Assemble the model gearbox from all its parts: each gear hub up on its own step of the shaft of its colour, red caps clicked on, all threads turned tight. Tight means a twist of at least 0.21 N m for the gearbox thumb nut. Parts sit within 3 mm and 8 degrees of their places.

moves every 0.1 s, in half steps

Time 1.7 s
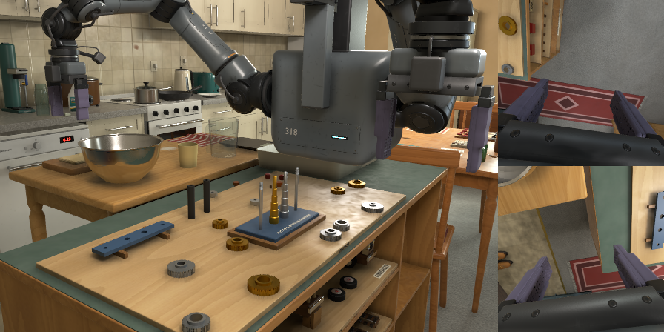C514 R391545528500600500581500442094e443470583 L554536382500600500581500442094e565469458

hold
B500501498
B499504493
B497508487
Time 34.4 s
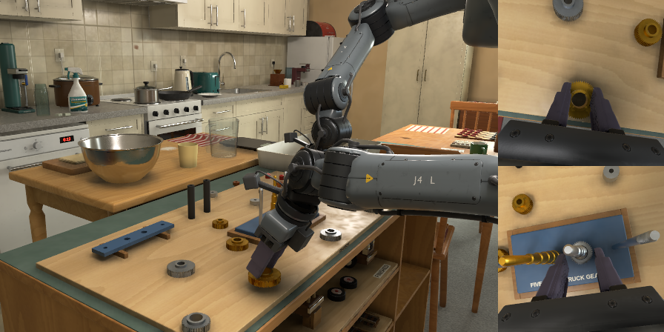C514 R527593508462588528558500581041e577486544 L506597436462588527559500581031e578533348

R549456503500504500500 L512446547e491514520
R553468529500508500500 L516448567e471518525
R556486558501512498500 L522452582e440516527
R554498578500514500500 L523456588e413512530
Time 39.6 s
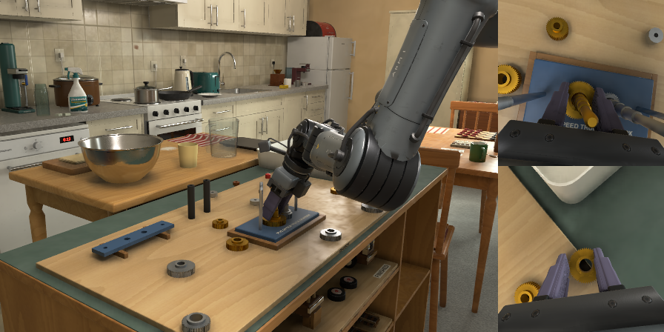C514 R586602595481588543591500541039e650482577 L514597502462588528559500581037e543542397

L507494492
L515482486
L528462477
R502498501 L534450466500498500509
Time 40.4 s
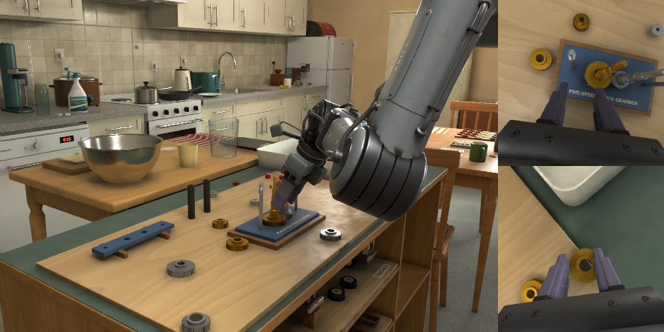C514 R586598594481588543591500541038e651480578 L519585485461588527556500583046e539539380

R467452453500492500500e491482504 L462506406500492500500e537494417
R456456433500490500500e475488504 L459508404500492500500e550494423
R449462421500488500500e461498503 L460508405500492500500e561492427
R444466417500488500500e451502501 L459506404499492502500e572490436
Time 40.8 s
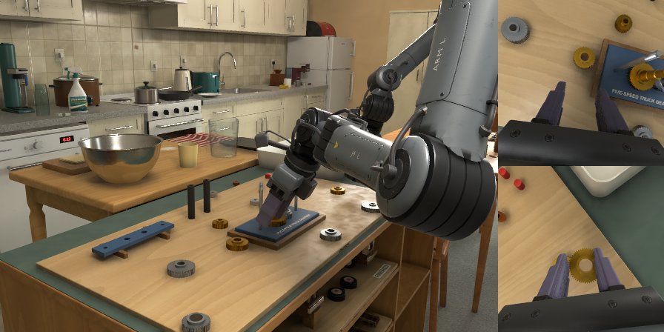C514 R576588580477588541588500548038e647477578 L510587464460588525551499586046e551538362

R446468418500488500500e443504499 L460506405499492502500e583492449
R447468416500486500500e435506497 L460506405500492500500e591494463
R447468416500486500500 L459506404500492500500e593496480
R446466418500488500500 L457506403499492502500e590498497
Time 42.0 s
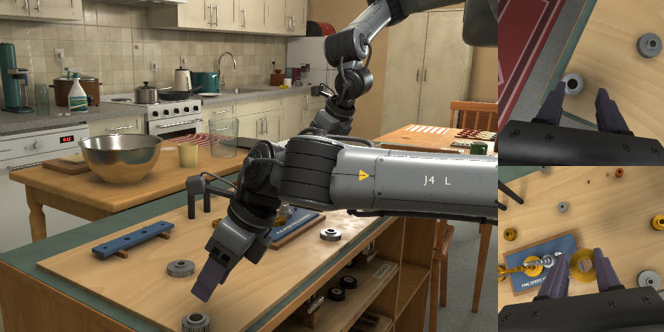C514 R540568524466588533570500572038e590472561 L485591404457588517536500593046e587537358

R447490413500488500500e415464423 L492500482500498500500e498500496
R445490412500486500500e431480425 L499500495
R447490416500488500500e439478423
R454490424500490500500e449478429
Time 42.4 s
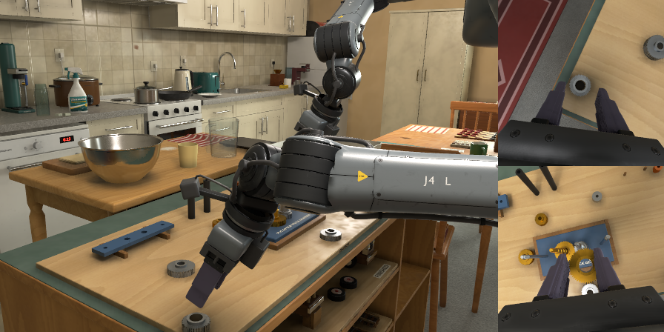C514 R528566505463588530563500578038e573466543 L484591401456588517536500593046e586537358

R465492445500490500500e471490451
R477494464
R490498482
hold
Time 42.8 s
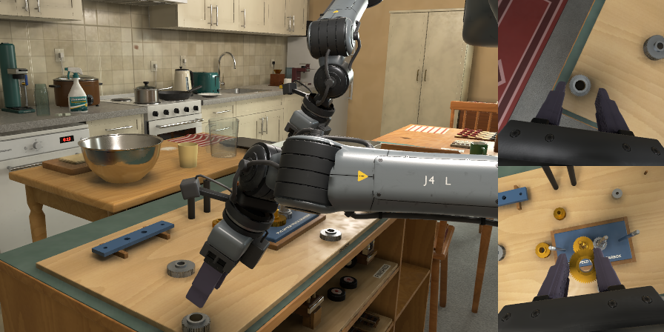C514 R522565496462588528559500581038e568465535 L484591401456588517536500593046e586537358

hold
hold
R494498503
R486500508503498499500
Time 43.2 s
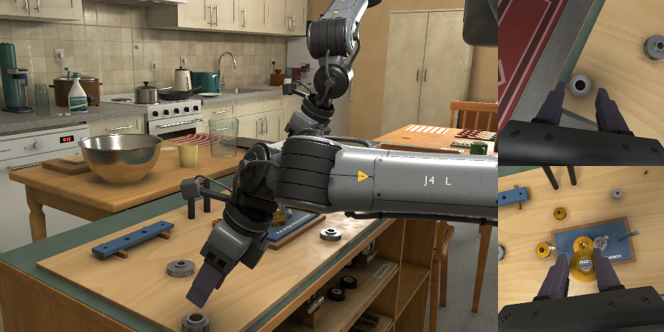C514 R522565496462588528559500581038e568465536 L484591401456588517536500593046e586537358

R475502515505498499500
R467506518506500497500
R468518516506500497500
R473534514505500499500
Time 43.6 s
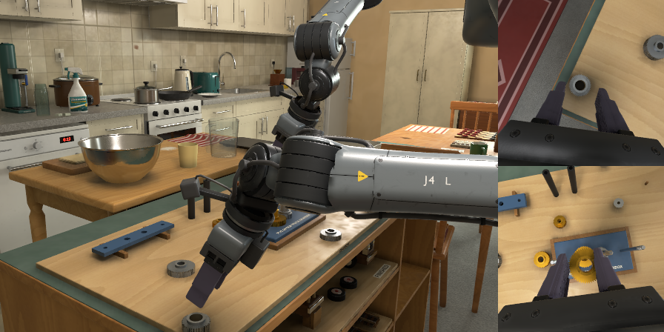C514 R516567499463588531559495581038e567466533 L484591401456588517536500593046e586537358

R485552510503500499500
R495566504 L500502500
R500570500 L497508501
R500566500 L492516502
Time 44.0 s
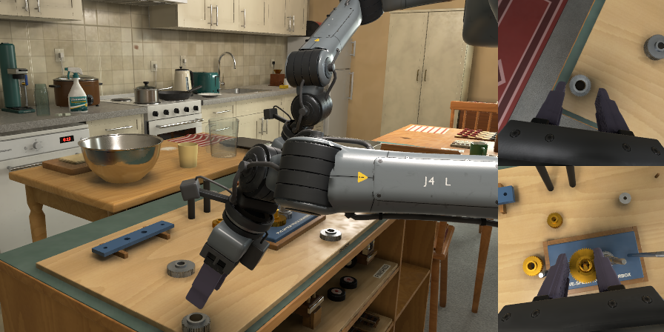C514 R514581501464587533559493581038e566475530 L484592401456588517536500593046e586537358

R498552499 L484526507
R500538500 L481534509
R500528500e507528500 L482536508e485506503
R500522500e508528502 L485530505e488506505
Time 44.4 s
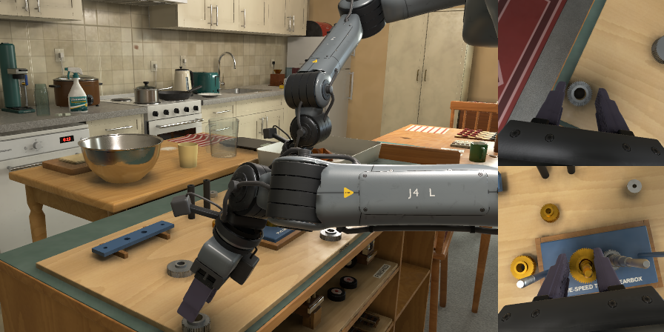C514 R513591501464587533559494581038e567483528 L480599403456588517536500593046e583538358

R499514502e504516500 L490520506
R499508502 L492510502
L497504501
L500502500
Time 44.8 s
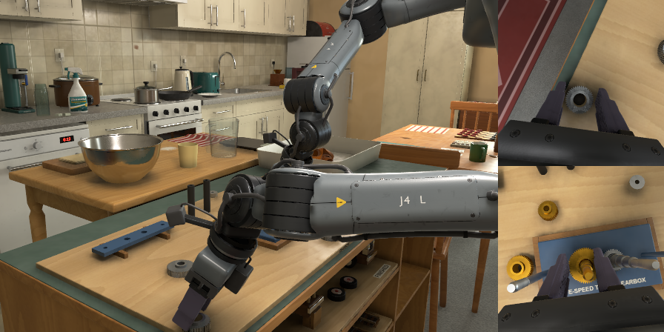C514 R513593501464587533559494581038e568485528 L478602404456588517536500593046e581538358

hold
R499504502500500500510 L500500500500500500469
R499504502500500500507
hold
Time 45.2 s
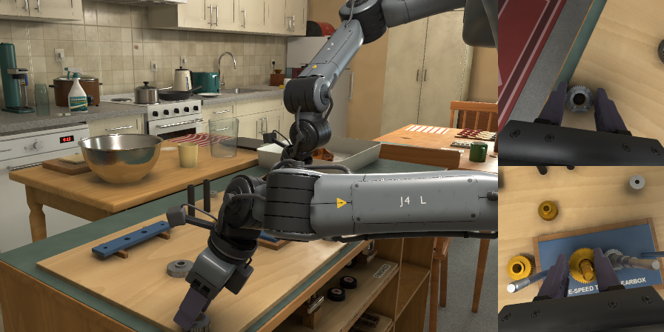C514 R513593501464587533559494581045e568485528 L478602404456588517536500593035e581538358

R499506502
L500500500
hold
hold
hold
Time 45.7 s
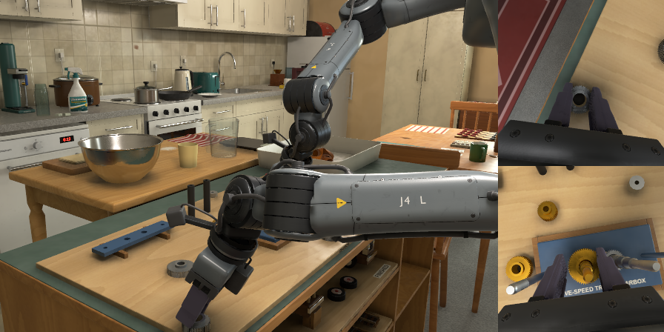C514 R513593501464587533559493581046e568485528 L478602404456588517536500593028e581538358

R508494493 L500490500
R519480488 L501478503
R529458482 L509462517
R539440481498498499513 L517452538500502500500e512504516
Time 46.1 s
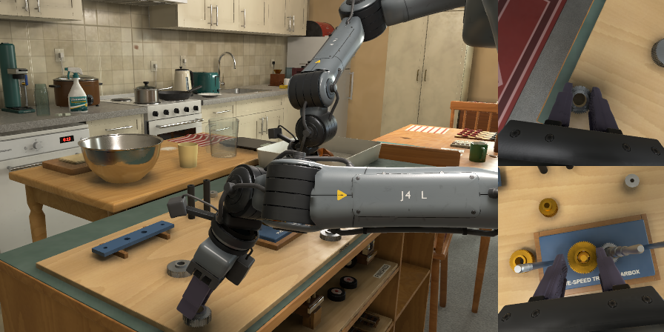C514 R517588499464587533559494581045e568483530 L479597405456588517536500593028e582539358

R542432495498490496500 L529456561500504500500e514506520
R544432516497484494500 L538464582500506500500e511504513
R543438541494478490500 L545470593500508500500e501502503
R539450560493472489500 L546472596500508500500e487498490
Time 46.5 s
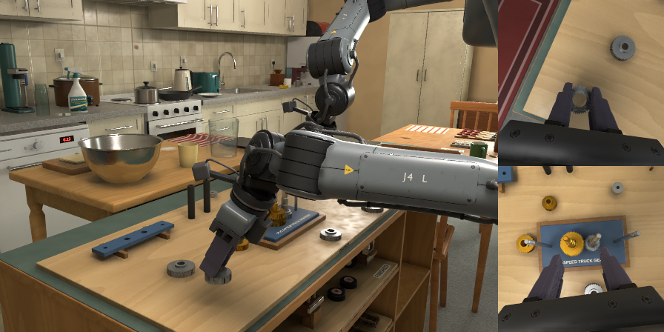C514 R527574502464590526549494587058e573471542 L487589422457588518540500592028e583539361

R541478573492470486500 L545472598502508501500e466498483
R542504578493470484500 L545472598502508501500e443496478
R545520582495470485500 L544474595500506500500e423496485
R547530586494470487500 L545472598500506500500
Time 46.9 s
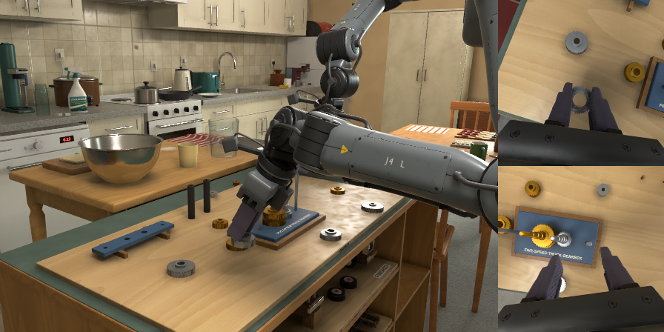C514 R536573518470594514527494596058e590464561 L497583443458588521544500590028e571538357

R547534586494470487500e589508561 L547474597500508500500
R547536586496470486500e585518549 L548474595501508498500e413502537
R549534587497470485500e581522540 L550472596501508498500e424500555
R549534587497470485500e571520530 L545472598500508500500e435502568
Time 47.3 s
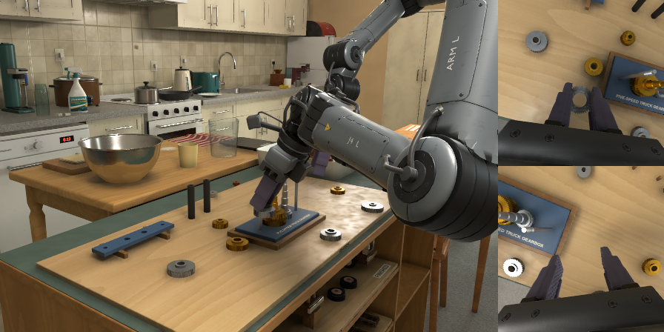C514 R547580538478597504504496600058e608467573 L508576464459588523549500587028e549538364

R552536586499470486500e561522522 L547476597501508498500e450512582
R549532587501470487500e551518516 L547472597501508498500e462510589
R548532588502470485500e542520511 L547472597500508500500e473508593
R548534588502470485500e531520506 L546472596500508500500
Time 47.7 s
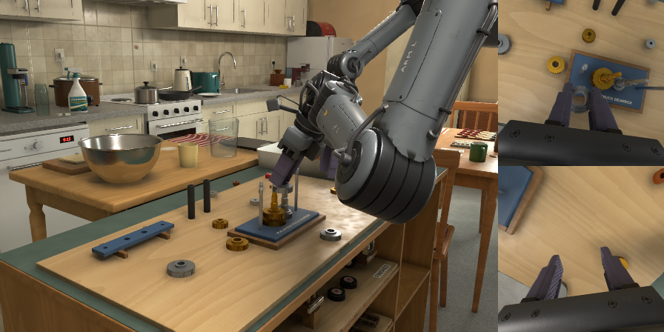C514 R558588557489599500480497598058e620472576 L518571486460588525554500584028e540540383

R547532583501470487500e519512504 L543474592500508500500
R543530576501474487500e513518501 L541476584501506498500
R528520558503480490500e512518500 L530480564501504498500
R521514535501488494500e503508499 L521488540
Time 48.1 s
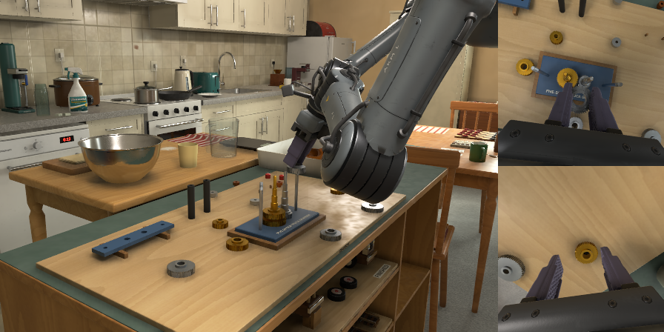C514 R567594572498600500463500593058e624475577 L526566503462588527558500582028e539540402

R510506515501494498500 L509494517502502501500
L501498505
R500502500 L498500499500500500500
hold
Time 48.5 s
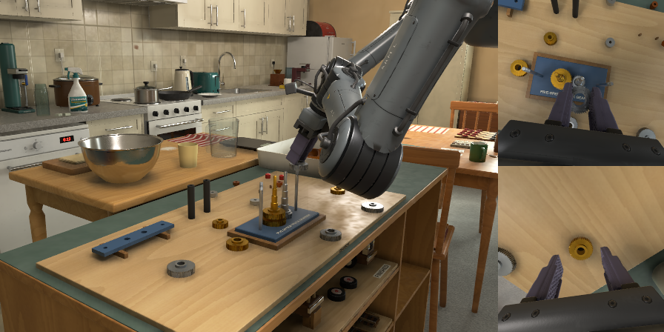C514 R569595575499600500459499591058e624475577 L528565506462588528558500581028e539540404

hold
L495500504
L488500509
L479502516
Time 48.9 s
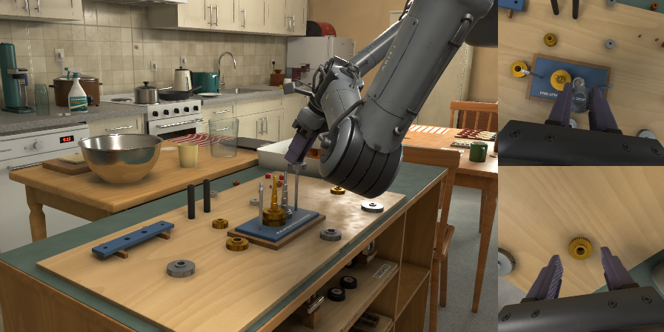C514 R569595575499600500459499591058e624475577 L527565507462588528558500581028e539540405

L473508519
L474522517
L480538514
L489556507
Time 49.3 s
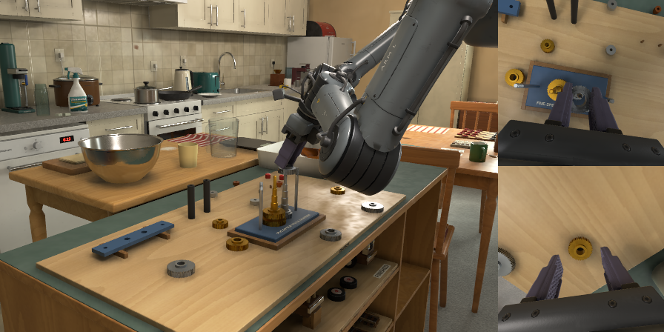C514 R569595575499600500459499591058e624475577 L522570511462588527558500581028e539539407

L496568502
L500570500
L500562500
L500548500
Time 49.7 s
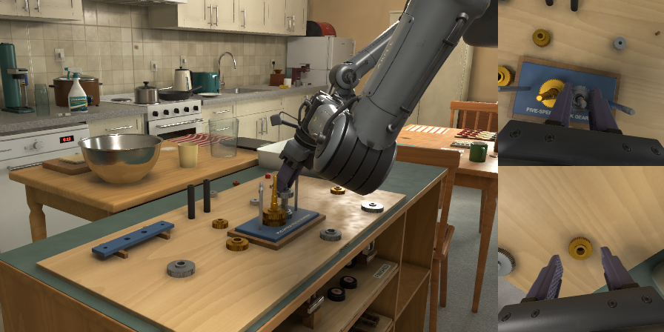C514 R569595575499600500459499591058e624475577 L521585511462588528558500581028e537539406

L500534500
L500526500
L501522498
L501514498
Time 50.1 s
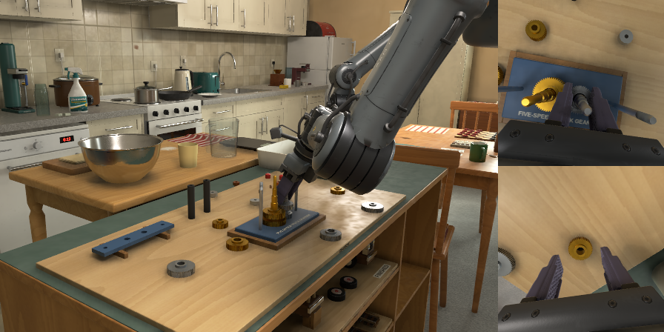C514 R569595575499600500459499591058e624475577 L521592511462588528558500581028e537538406

L500510500500500500510
L498506499500500500507
hold
hold
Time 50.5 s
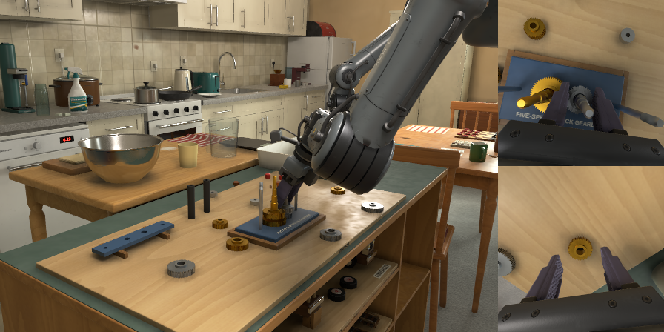C514 R569595576499600500459499591058e624475577 L521593512462588528558499581037e537538406

hold
hold
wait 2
L500502500
hold
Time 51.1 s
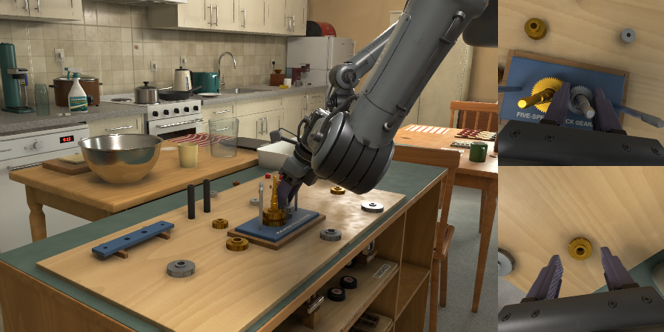C514 R569595575499600500459499591058e624475577 L521593511462588528558500581035e537538406

hold
L510490494
L519476488
L528458479
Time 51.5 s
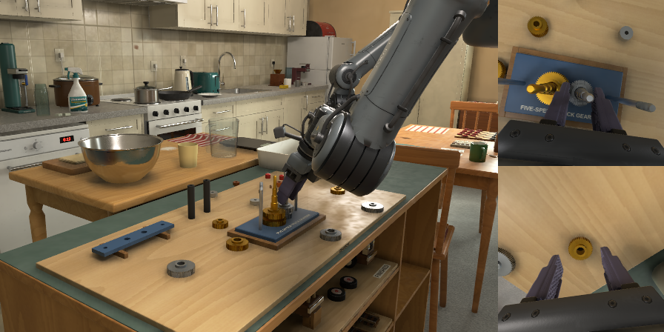C514 R569595575499600500459499591058e624475577 L524589509462588528558500581035e537539404

L534442474498496499529
L528434472498488496500
L512434475497480494500
L497438477493474492500
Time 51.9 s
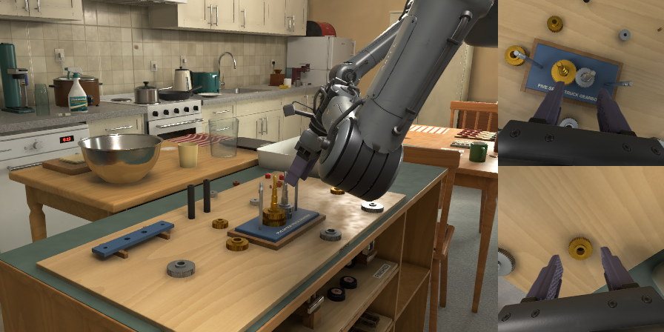C514 R569595575499600500459499591058e624475577 L528575503462590522549499587057e539540402

L484444479493468489500e512502523
L472458477495466488500e506500517
L463474469495466488500
L457490463495466488500
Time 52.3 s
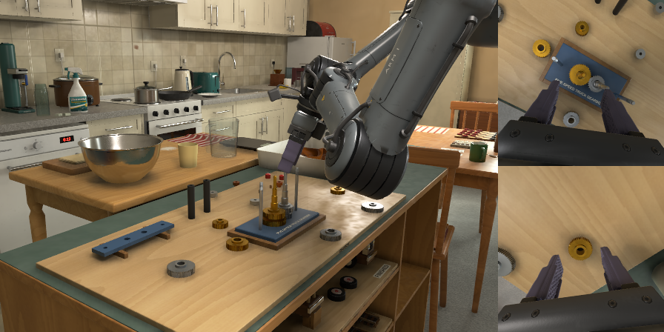C514 R569595575499600500459499591058e624475577 L522567497467594509525499597064e541540405

L452498460497466489500
L448500458497466489500
L447502460498466487500
L452506463500466488500
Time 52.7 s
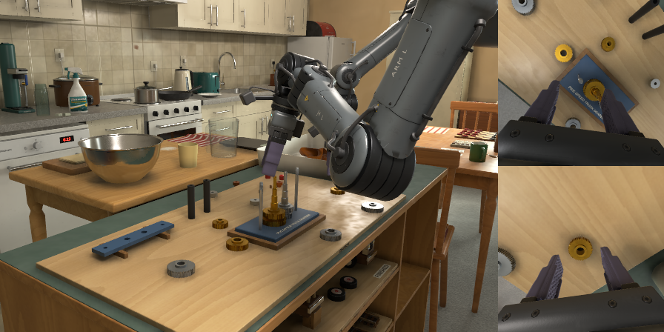C514 R569595575499600500459499591058e624475577 L511567489474597501503500600064e543541404

L456514465500466488500
L462528471500466488500
L470540476502466489500
L475550479504466489500
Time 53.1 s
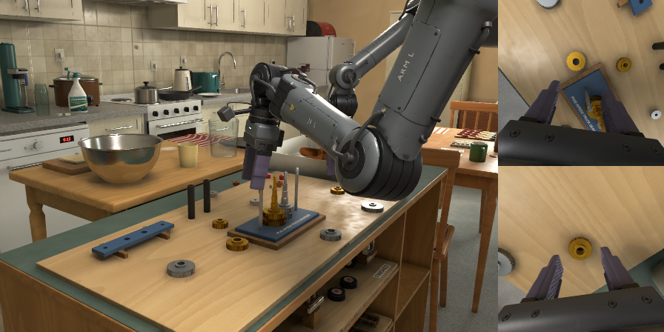C514 R569595575499600500459499591058e624475577 L502574482485599496473500596064e546542405

L478558482504468489500
L479560485504466489500
L480558483506466490500
L480556483505468491500
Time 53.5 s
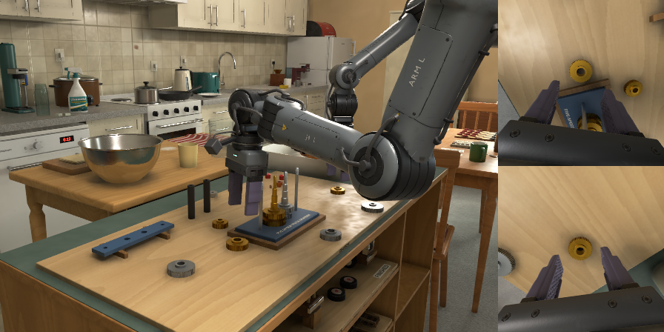C514 R569595575499600500459499591058e624475577 L497588478495600498449500586064e551543407

L482552487505470491500
L486538492504478493500
L492524493502486497500
L495510497503494499500
